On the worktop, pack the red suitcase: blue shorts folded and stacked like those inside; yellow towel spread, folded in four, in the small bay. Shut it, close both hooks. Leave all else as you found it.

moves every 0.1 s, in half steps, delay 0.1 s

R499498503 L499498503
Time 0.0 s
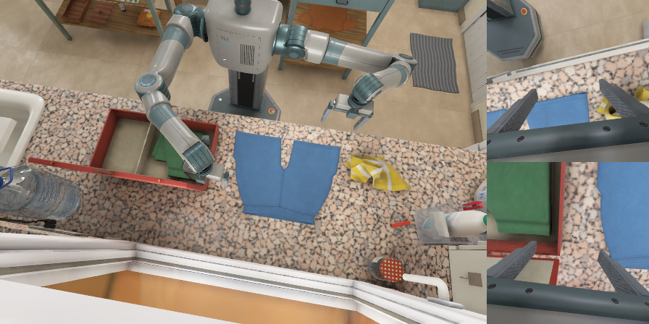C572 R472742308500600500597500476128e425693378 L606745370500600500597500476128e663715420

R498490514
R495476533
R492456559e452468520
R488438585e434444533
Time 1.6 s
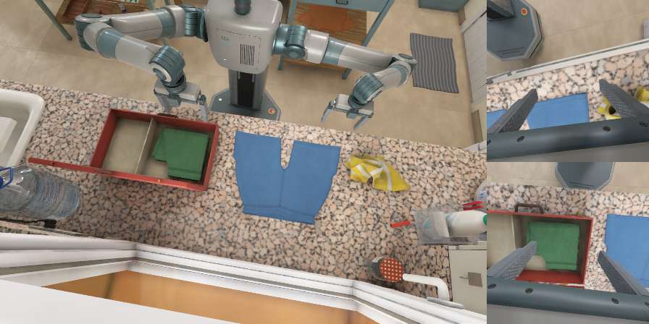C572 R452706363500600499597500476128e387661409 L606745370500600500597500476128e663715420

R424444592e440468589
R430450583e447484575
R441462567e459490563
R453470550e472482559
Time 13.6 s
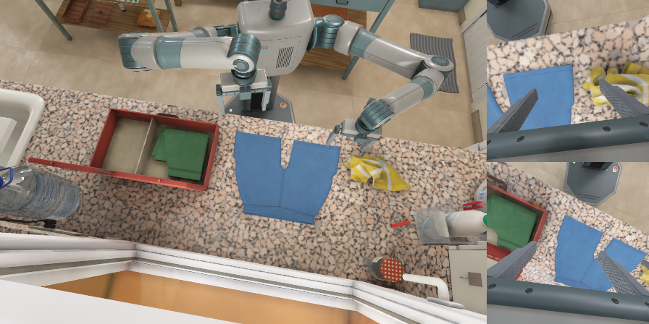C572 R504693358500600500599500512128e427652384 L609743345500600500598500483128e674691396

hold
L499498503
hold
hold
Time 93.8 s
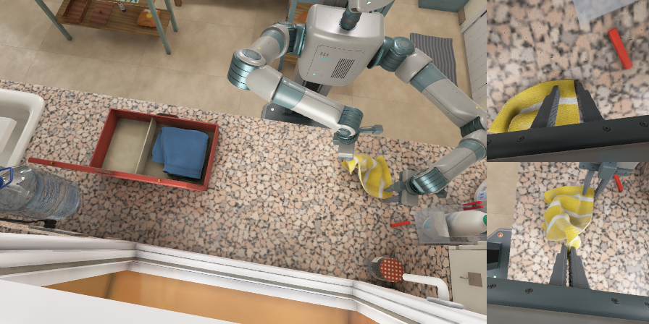C572 R605730328536593491476500403005e506661375 L657769298500600501477501403035e724711349

hold
hold
L498506501497500499493
hold
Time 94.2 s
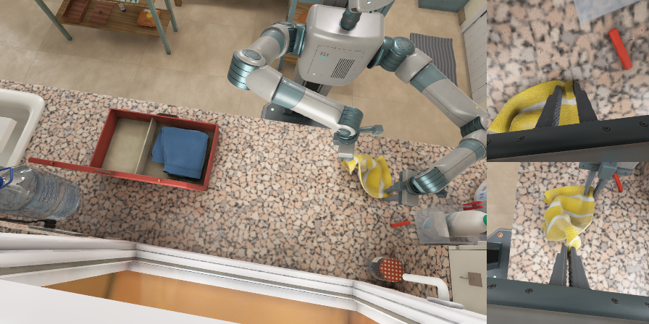C572 R605730328536593491476500403005e506661375 L657769298499600500478500403019e725711349

L498506501500500500492
L500506500500500500500
L500506500500500500496
hold
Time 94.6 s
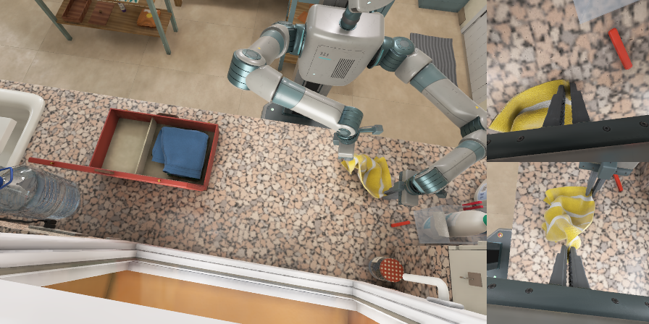C572 R605730328536593491476500403005e506661375 L657769298500600501477501403006e724711349

hold
hold
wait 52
R488490503 L497490503
R478482504 L494472505
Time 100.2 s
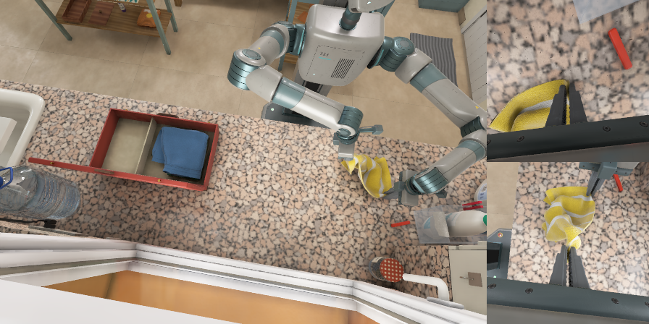C572 R604730328536593491476500403005e506661375 L657769298500600501477501403006e724711349

R462470504 L489444509
R450462506e466492522 L483420515
R442454507e462490527 L480408518
R441452505e463492526 L477404517
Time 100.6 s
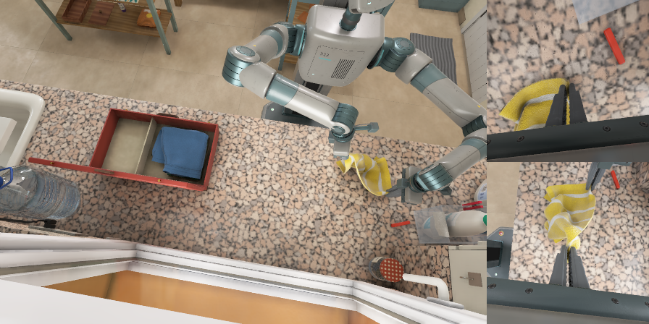C572 R598725328536593491476500403005e502660378 L655760299500600500477500403006e724708349

R442452503499498503500e471494522 L477406517501500502500
R444454502501496506500e480492518 L476408515e479444498
R443452500502496508500e486490517 L472410515501498506500e481434502
R443452500502496510500e491488515 L470408516502496508500e481438502
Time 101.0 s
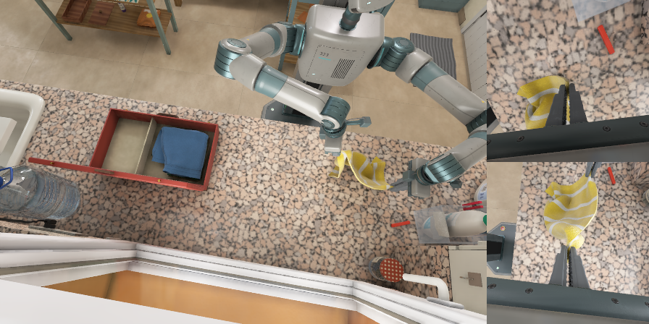C572 R587716328534594492477500403005e495658384 L651742302498600500478500403006e720696348

R440450499502496510500e493488514 L467408520502496510500e480450500
R442452498502496510500 L465408519503496512500e482448504
R441452496501496511500 L462410518503496512500e478442506
R441452496500494509500 L460410518501496513500e476444505
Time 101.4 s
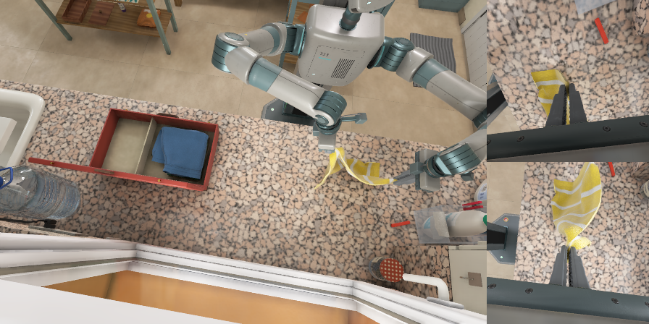C572 R578709327529595494479500402005e494656386 L646728304492600502480500402006e718689349

R440452499500494509500 L458412519501496513500e471452500
R441454501502494508500 L456412518501498511500
R441454501 L456414518502498510500
R443454500500498504500 L456418518502498508500e460450499
